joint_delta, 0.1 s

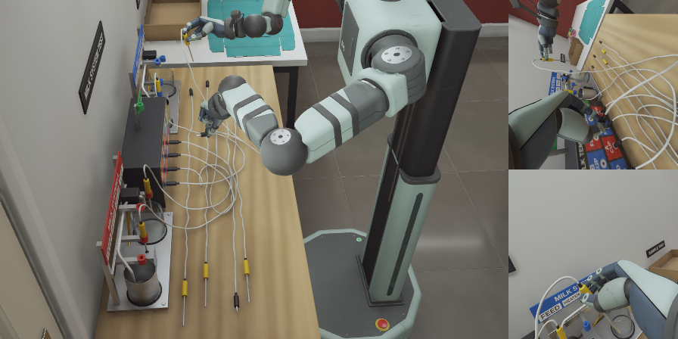R joints 103 64 19 123 -70 47 -43, 531 -302 263, 82 50 -28, 56 -81 17, 8, tips 13 29 105, 20 49 106, 5 49 105, -8 36 46. L joints 74 35 97 110 49 23 -114, 477 14 158, 33 6 -94, -20 98 -1, 0, tips 14 -30 104, 14 -48 105, 6 -37 53, -8 -32 49. Torso joints 833. Base. Camera 437 1113 1039, -6 -73 -68, -100 7 1

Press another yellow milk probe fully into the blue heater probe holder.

R390473626459454526530492t503518493i498491496m500492496r500500500 L493421489391472446415500t502482492i503516493m500500500r500500500
